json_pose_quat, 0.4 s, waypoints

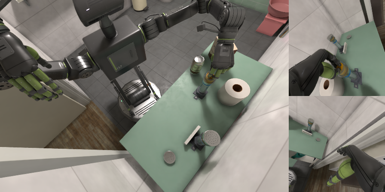R 276 -256 451, 0 0 -100, 100 0 0, 96, tips 15 -12 123, 21 106 124, 4 106 125, -13 107 122, -28 104 102. L 461 284 200, 10 -8 -99, -73 67 -13, 2, tips 14 -38 124, 24 -54 125, 6 -57 125, -10 -43 56, -22 -42 51. Camera 615 -92 743, -40 10 -91, 52 84 -14
{"right": {"position": [0.276, -0.256, 0.451], "rotation": [0.000, -0.708, -0.707, 0.000], "gripper": 0.096, "thumb": [0.015, -0.012, 0.123], "index": [0.021, 0.106, 0.124], "middle": [0.004, 0.106, 0.125], "ring": [-0.013, 0.107, 0.122], "little": [-0.028, 0.104, 0.102]}, "left": {"position": [0.461, 0.284, 0.200], "rotation": [0.030, -0.401, 0.914, -0.059], "gripper": 0.002, "thumb": [0.014, -0.038, 0.124], "index": [0.024, -0.054, 0.125], "middle": [0.006, -0.057, 0.125], "ring": [-0.010, -0.043, 0.056], "little": [-0.022, -0.042, 0.051]}}

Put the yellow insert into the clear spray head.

{"left": {"position": [0.461, 0.284, 0.206], "gripper": 0.010, "thumb": [0.014, -0.034, 0.124], "index": [0.024, -0.058, 0.125], "middle": [0.005, -0.061, 0.125], "ring": [-0.010, -0.042, 0.056]}}
